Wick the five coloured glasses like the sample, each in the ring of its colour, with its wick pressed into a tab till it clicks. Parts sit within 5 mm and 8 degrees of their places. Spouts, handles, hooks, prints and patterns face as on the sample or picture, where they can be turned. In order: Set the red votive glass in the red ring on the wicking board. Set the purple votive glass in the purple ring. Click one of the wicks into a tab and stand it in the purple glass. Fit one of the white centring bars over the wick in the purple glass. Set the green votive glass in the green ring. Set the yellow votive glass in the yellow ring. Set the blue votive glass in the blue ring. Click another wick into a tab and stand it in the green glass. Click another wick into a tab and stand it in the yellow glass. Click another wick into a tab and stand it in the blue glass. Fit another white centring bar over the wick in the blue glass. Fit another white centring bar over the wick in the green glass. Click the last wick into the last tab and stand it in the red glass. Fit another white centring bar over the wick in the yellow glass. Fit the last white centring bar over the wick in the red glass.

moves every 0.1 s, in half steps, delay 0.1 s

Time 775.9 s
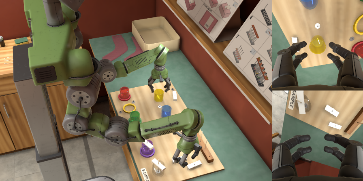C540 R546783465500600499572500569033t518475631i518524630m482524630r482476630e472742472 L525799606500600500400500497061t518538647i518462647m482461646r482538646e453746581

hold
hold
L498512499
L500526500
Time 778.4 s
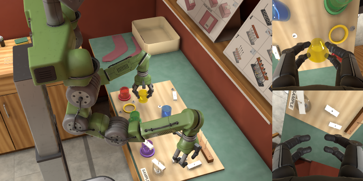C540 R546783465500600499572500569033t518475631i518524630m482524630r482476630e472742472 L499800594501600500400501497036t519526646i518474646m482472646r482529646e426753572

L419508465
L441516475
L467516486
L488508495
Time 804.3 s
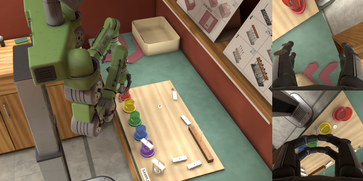C540 R474776577501600501547498588000t518492630i518506630m482505629r482494629e454743507 L459783654500600500403500523126t518574647i518426646m482426647r482574647e425739588

R537464461i502486491e504454472 Le500502500
R545502454i502486491e506490469
R554536447i502486491e506518463
R557558444499500498500i502486491e503530460
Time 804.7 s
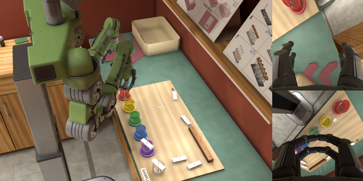C540 R482768569501600501547498588000t518492630i518506630m482505629r482494629e455733501 L459783654500600500403500523126t518574647i518426646m482426647r482574647e425740588

R552560448i502486491
R538556458i502486491
R524540475i502486491
R509522489i502486491
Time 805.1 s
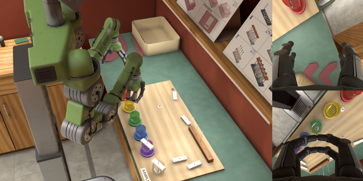C540 R492780559502600501547498588000t518492630i518506630m482505629r482494629e455740494 L459783654500600500403500523126t518574647i518426646m482426647r482574647e425740588

Ri501486491
Ri501486491
R499498496i501486491
Ri501486491
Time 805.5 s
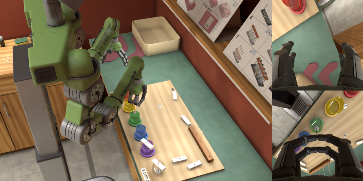C540 R494783558502600501547498588000t518492630i518506630m482505629r482494629e455741493 L459783654500600500403500523126t518574647i518426646m482426647r482574647e425740588

Ri501486491
Ri501486491
Ri501486491
Ri501486491
Ri501486491
Ri501486491
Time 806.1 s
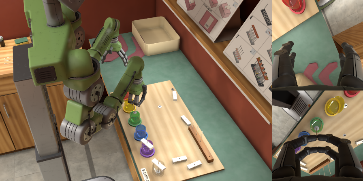C540 R494782558502600501547498588000t518492630i518506630m482505629r482494629e455741493 L459783654500600500403500523126t518574647i518426646m482426647r482574647e425740588

Ri501486491
Ri501486491
R499500498i501486491
R498514499502500501500i501486491
R497530497505500503500i501486491
R497550497i501486491
R497562497i501486491
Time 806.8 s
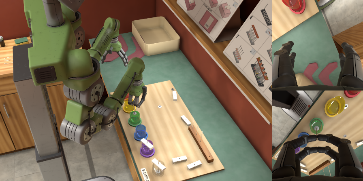C540 R494785558501600502547497588000t518492630i518506630m482505629r482494629e455744493 L459783654500600500403500523126t518574647i518426646m482426647r482574647e425740588

R497560497i501486491
R499546496i501486491
R499530498i501486491
R499522498t500507495i501488492m500489493r500510494
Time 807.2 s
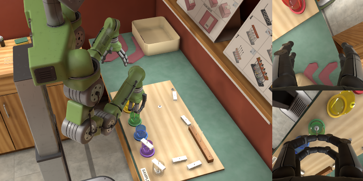C540 R493798558501600503547497588000t518492630i518506630m482505629r482494629e454750491 L459783654500600500403500523126t518574647i518426646m482426647r482574647e425740588

Rt500503498i500495497m500495497r500505498
R499504496t500499500i500500501m500500501r500500501
Rt500499500i500501500m500501500r500499500
Rt500498500i500502500m500501499r500498499
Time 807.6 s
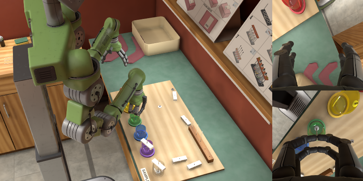C540 R493800558501600503547497588000t518491630i518507631m482506630r482493630e454751491 L459783654500600500403500523126t518574647i518426646m482426647r482574647e425740588

Rt500498500i500502500m500502499r500498499
Rt500495500i500505500m500505500r500496500
Rt500495500i500507500m500507501r500495501
Rt501497500
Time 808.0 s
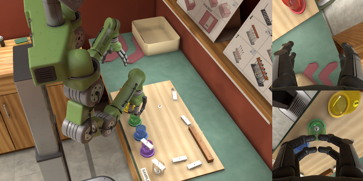C540 R494800558501600503547497588009t518486630i518511631m482510630r482489630e454751491 L459783654500600500403500523126t518574647i518426646m482426647r482574647e425740588

Ri500503500r500497501
Rm500502500
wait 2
R498476499
R501456498t500498500i500502500m500502500r500497500
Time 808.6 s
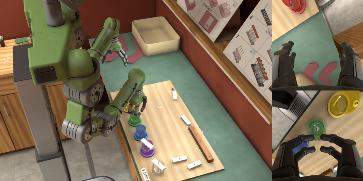C540 R493800558501600503547497588013t519485630i518514631m482514630r482486631e454751491 L459783654500600500403500523126t518574647i518426646m482426647r482574647e425740588

R516452489
R535464478m500502500r500498500
R565476465
R587484455
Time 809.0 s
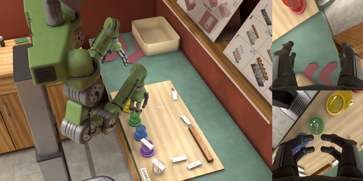C540 R497792556501600503547497588016t519484630i518516631m482516630r482484631e455748491 L459783654500600500403500523126t518574647i518426646m482426647r482574647e425740588

R599492447498500501500
R601496446e539482506
R599498447e543482506
R599498447e547484505
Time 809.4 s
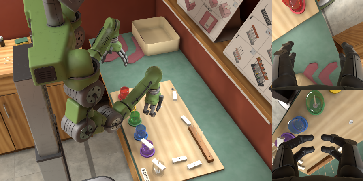C540 R516790547500600503547498588017t519484630i518516631m482516631r482484631e463745492 L459783654500600500403500523126t518574647i518426646m482426647r482574647e425740588

R599500447498500499500e552486506
R599498447e558484506
R599498447e562482505
R599498447e565480502
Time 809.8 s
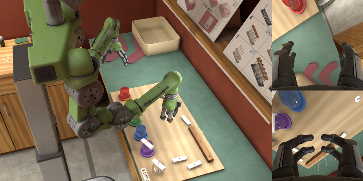C540 R537790536499600502547499588017t519484630i518516631m482516631r482484631e473741493 L459783654500600500403500523126t518574647i518426646m482426647r482574647e425740588

R599498447
R599500447498500499500
R599502447
R596504450
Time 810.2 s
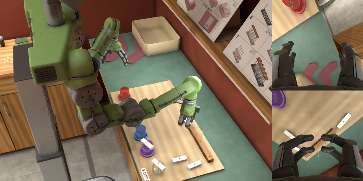C540 R560790524499600501547500588017t519483630i518516631m482516631r482484631e492735494 L459783654500600500403500523126t518574647i518426646m482426647r482574647e425740588

R587508455
R570514461
R543526475
R516536489
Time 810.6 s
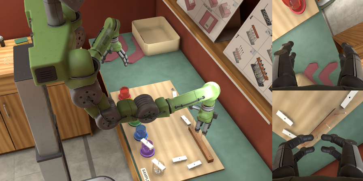C540 R576792516499600500547500588017t519483630i518516631m482516631r482484631e502730493 L459783654500600500403500523126t518574647i518426646m482426647r482574647e425740588

R501540498
R496536501
R498524501499500498500
R498512501
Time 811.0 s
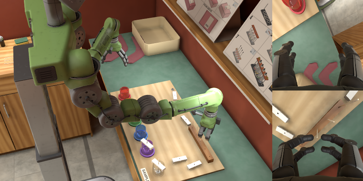C540 R578800515499600500547500588017t519483630i518516631m482516631r482484631e504732492 L459783654500600500403500523126t518574647i518426646m482426647r482574647e425740588

hold
hold
hold
hold
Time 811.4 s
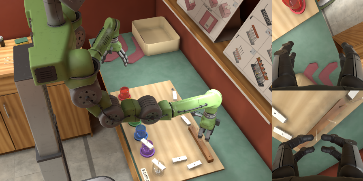C540 R578802515500600500547500588017t519483630i518516631m482516631r482484631e504733493 L459783654500600500403500523126t518574647i518426646m482426647r482574647e425740588

hold
hold
R496498499
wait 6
R499498498
R499498496
R499498496
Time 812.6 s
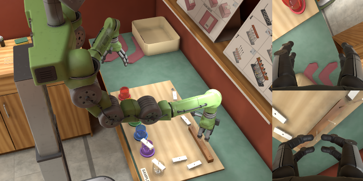C540 R578801515500600500547500588017t519483630i518516631m482516631r482484631e504733493 L459783654500600500403500523126t518574647i518426646m482426647r482574647e425740588

hold
hold
Rt500506500i500495500m500495500r500505500
hold
Ri500495500m500495500r500505500
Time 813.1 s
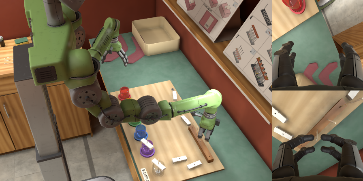C540 R578801515500600500547500588010t519488630i518513631m482513631r482487631e504733492 L459783654500600500403500523126t518574647i518426646m482426647r482574647e425740588

Rt500503500i500495500m500495500r500505500
Rt500503501i500495500m500495500r500505500
Rt500503500i500495500m500495500r500505500
Rt500504500i500495500m500495500r500505500
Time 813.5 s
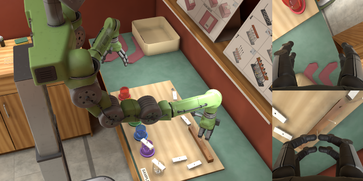C540 R578801515500600500547500588001t519491631i518508631m482507631r482493631e504733492 L459783654500600500403500523126t518574647i518426646m482426647r482574647e425740588

Rt500501499i500497498m500498499r500502499
Rt500504496i500492494m500493495r500507495
Rt500507494i500487490m500488491r500512491
Rt500508494i500487491m500488491r500513491
Rt500508495i500486492m500487492
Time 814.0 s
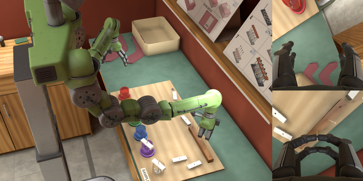C540 R578801515500600500547500588000t519492629i518506630m482506629r482494630e504733492 L459783654500600500403500523126t518574647i518426646m482426647r482574647e425740588

hold
hold
R498480499
R498462499
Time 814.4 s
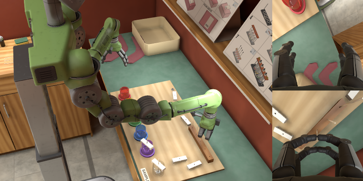C540 R578801515500600500547500588000t519492630i518506630m482506629r482494630e504733492 L459783654500600500403500523126t518574647i518426646m482426647r482574647e425740588

R498448499
R492448502
R475456522
R454468542
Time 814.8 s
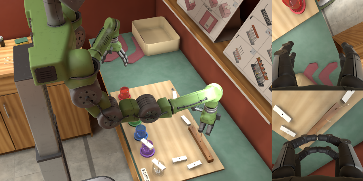C540 R577791516500600500547500588000t519492630i518506630m482506629r482494630e503730492 L459783654500600500403500523126t518574647i518426646m482426647r482574647e425740588

R434482560e458506522 Le501502502
R423488574
R418494579
R416498578
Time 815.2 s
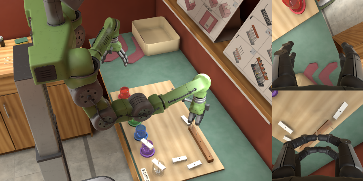C540 R564788529500600500547500588000t519492630i518506630m482506629r482494630e495732496 L459783654500600500403500523126t518574647i518426646m482426647r482574647e425740588

R418498577
R420498577
R420498577
R418498577
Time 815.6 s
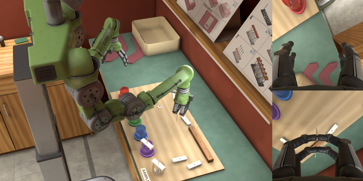C540 R545787548500600500547500588000t519492630i518506630m482506629r482494630e483736503 L459783654500600500403500523126t518574647i518426646m482426647r482574647e425740588

R418500577
R418498577
R418498577e471498531 Le501502502
R420498577e472494533
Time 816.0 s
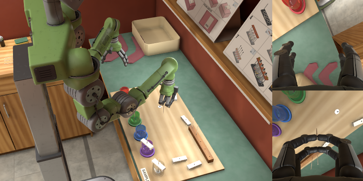C540 R531787562500600500547500588000t519492630i518506630m482506629r482494630e478738507 L459783654500600500403500523126t518574647i518426646m482426647r482574647e425740588

R420498577
R419498575
R418498577e488502522 Le499492498
R418500577e478496546
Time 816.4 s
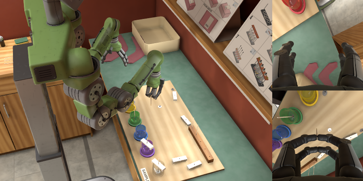C540 R515787578500600499547500588000t519492630i518506630m482506629r482494630e472737514 L459783654500600500403500523126t518574647i518426646m482426647r482574647e425741588

R420502577e478492546
R425506571e478490546
R437514557
R455518540
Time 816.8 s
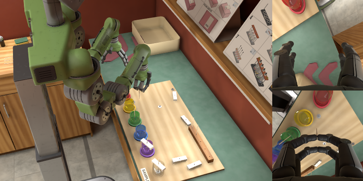C540 R499789594500600499547501588000t519492630i518506630m482506629r482494630e468735524 L459783654500600500403500523126t518574647i518426646m482426647r482574647e425740587

R478514519
R493508504
hold
hold
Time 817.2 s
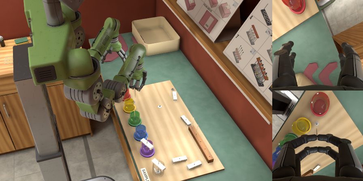C540 R495791599500600500547500588000t519492630i518506630m482506629r482494630e466735527 L459783654500600500403500523126t518574647i518426646m482426647r482574647e425740587

R499498496
hold
hold
hold
